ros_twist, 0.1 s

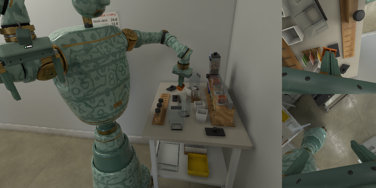R 250 -341 456, 0 0 -100, 0 -100 0, 110. L 307 406 169, -17 10 -98, -99 1 17, 1. Base. Camera 730 -490 610, -58 68 -45, 79 61 -10

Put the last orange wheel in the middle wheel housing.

right_twist: {linear: {x: 0.000, y: 0.000, z: 0.000}, angular: {x: 0.00, y: 0.00, z: 0.00}}
right_gripper: {position: 0.110}
left_twist: {linear: {x: 0.112, y: 0.041, z: 0.040}, angular: {x: 0.19, y: -0.42, z: 1.30}}
left_gripper: {position: 0.000}
cmd_vel: {linear: {x: 0.000, y: 0.000}, angular: {z: 0.00}}
